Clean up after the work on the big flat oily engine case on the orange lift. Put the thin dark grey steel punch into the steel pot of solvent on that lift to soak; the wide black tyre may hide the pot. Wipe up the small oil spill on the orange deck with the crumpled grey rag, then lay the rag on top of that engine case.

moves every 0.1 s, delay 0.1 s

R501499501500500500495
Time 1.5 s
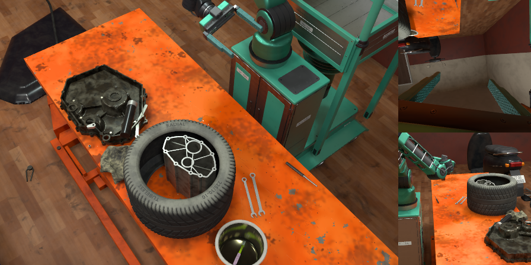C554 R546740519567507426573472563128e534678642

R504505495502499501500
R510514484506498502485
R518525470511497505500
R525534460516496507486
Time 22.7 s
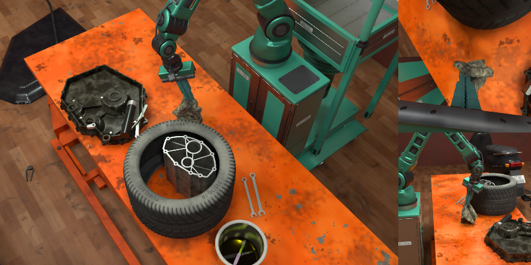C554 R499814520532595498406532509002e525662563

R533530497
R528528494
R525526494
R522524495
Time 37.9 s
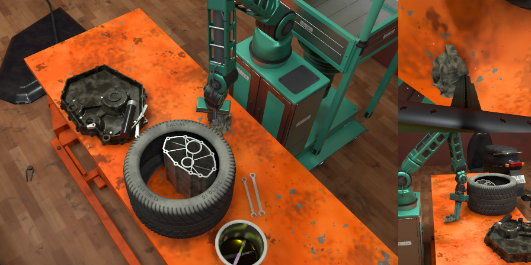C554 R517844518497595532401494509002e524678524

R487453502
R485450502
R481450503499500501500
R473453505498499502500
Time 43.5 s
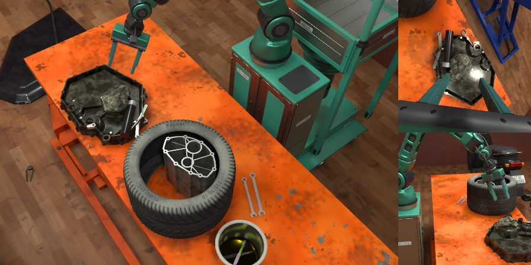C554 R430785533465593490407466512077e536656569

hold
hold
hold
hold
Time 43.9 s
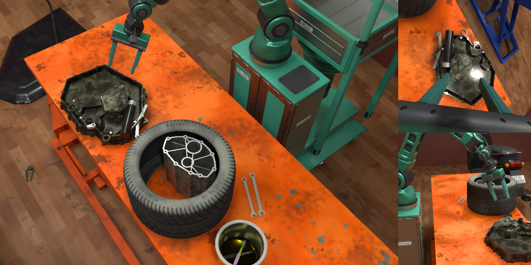C554 R430785533465593490407466512077e536656569

hold
hold
hold
hold
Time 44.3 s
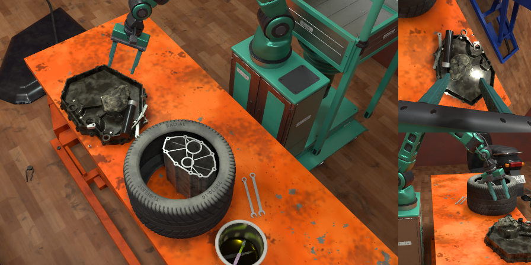C554 R430785533465593490407466512077e536656569

done
